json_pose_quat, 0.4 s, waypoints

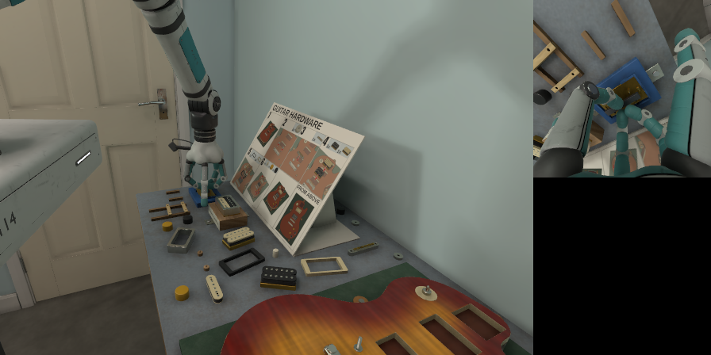R 325 525 33, -1 0 -100, 96 29 -1, 8, tips 0 -11 133, 101 -33 138, 7 10 133, -7 10 133, -102 -33 138. Camera 359 -325 428, 16 91 -39, 99 -15 4
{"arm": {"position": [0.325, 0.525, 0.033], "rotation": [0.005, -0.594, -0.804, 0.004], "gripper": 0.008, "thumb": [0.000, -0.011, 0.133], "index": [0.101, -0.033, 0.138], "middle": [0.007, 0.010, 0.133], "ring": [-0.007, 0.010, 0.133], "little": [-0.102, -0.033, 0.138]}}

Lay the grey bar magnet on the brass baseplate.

{"arm": {"position": [0.324, 0.525, 0.022], "gripper": 0.000, "thumb": [0.000, -0.009, 0.131], "index": [0.102, -0.033, 0.138], "middle": [0.006, 0.008, 0.131], "ring": [-0.006, 0.008, 0.131], "little": [-0.102, -0.034, 0.138]}}
